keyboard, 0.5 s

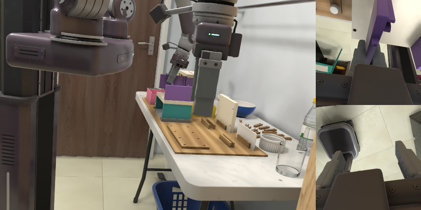R 83 103 496, 0 100 0, -8 0 -100, 94. L 80 212 1414, -30 95 -6, 18 0 -98, 14. Base. Camera 1124, 3 23 97, 99 -11 0

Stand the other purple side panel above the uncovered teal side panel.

L> a3 f5 w20 x14
